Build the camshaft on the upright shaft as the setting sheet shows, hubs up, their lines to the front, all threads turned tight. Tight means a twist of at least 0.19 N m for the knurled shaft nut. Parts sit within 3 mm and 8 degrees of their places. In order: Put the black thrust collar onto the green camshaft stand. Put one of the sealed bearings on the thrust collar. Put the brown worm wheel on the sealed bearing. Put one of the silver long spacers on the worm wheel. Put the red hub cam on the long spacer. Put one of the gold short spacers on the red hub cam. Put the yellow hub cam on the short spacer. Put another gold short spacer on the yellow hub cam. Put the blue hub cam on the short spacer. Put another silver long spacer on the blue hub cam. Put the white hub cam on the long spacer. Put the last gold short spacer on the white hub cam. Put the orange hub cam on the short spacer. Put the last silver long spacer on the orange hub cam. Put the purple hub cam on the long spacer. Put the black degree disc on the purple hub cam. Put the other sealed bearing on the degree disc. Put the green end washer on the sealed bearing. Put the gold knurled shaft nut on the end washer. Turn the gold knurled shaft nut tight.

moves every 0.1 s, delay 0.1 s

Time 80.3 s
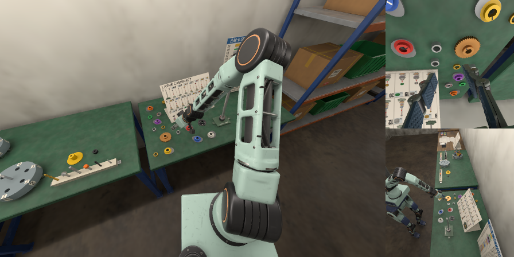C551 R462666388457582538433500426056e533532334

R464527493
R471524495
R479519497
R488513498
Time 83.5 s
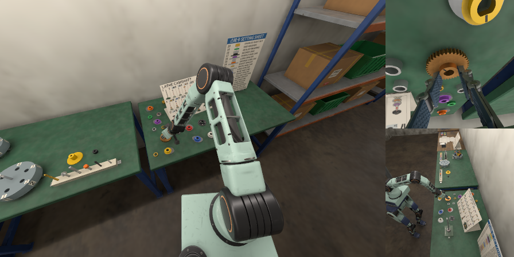C551 R447685389457582538433500426035e514551343

R518464506
R529462509
R536462512
R540462514500501500500
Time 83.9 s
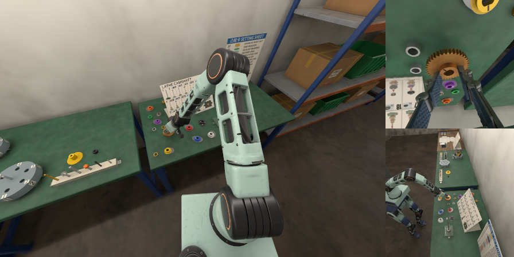C551 R458671392458582538433500426035e525539339

R540461515500503500500
R538462514501505500500
R537461514501508500500
R537460514500510500500
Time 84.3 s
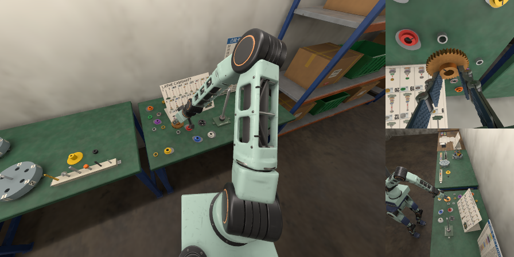C551 R477653399462582542426500432035e537527330

R536459515500510500500
R535459515500511500500
R536458515500512500500
R535458515501512500500
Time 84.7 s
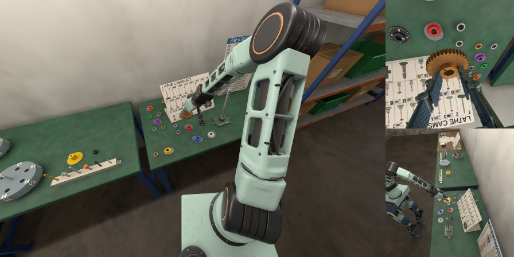C551 R492636406469583547416499446035e540517318

R536458516501513500500
R536459516500513500500e488482477
R537459516501514500500e486484479
R537460516501514500500e489488482
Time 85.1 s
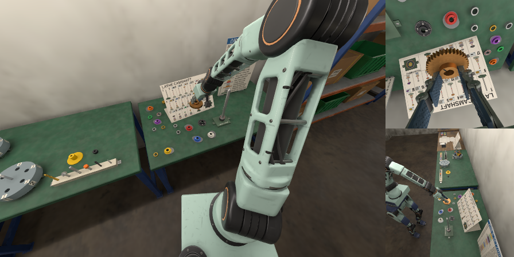C551 R506621412477583551408499461035e536509308

R539461516501513499500
R540462518501513499500
R541465518501513500500
R543470519501512500500
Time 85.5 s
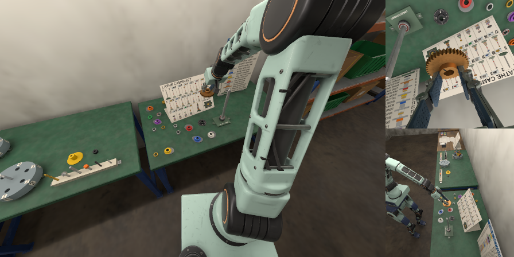C551 R523606419488583555402500479035e534506303

R546474520501512500500
R547481520501511500500
R548488520501510499500
R544496518502508499500
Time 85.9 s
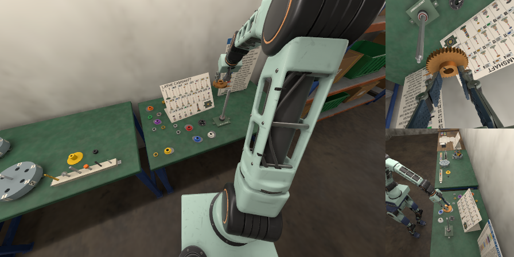C551 R543598428497583556400500496035e536509307

R537502514502506500500
R526505509501504500500
R517504506
R507501503500501500500
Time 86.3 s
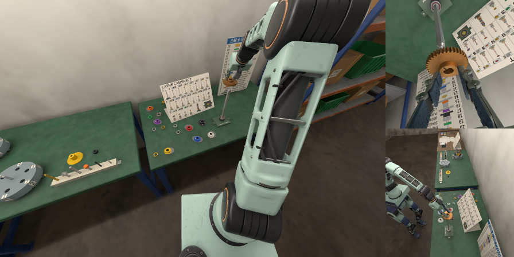C551 R555600433501582557400500502035e540512312

R502499500
hold
hold
hold
hold
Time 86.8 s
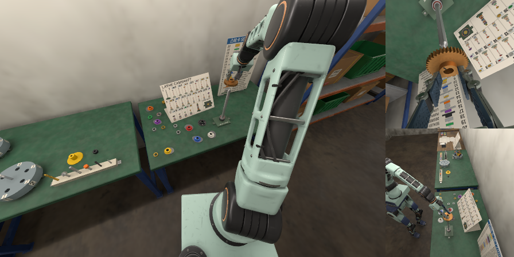C551 R556600434501582557400500502035e540512313

R500497499
hold
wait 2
R499506492502499499500
R498514487503498498500
